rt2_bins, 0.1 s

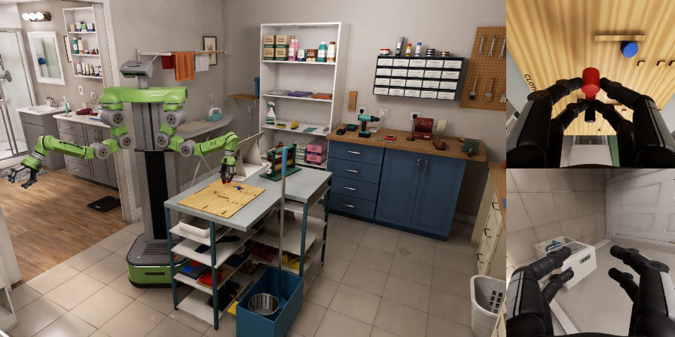R 547 -555 193, 56 -43 -71, 56 -43 71, 53, tips 19 -34 146, 18 35 146, -18 35 146, -18 -34 146. L 234 525 85, 20 -13 -97, 54 84 0, 19, tips 19 17 146, 18 -18 146, -18 -9 148, -18 9 147. Base. Camera 2200 646 896, -94 2 -35, 2 100 1

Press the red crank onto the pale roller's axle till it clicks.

0 128 128 128 128 128 128 147 128 128 128 128 128 128 128 128 128 128 128 128 116 146 127 142 149 126 247 128 126 127 128 131 126 128 130 125 128 126 126 128 128 128
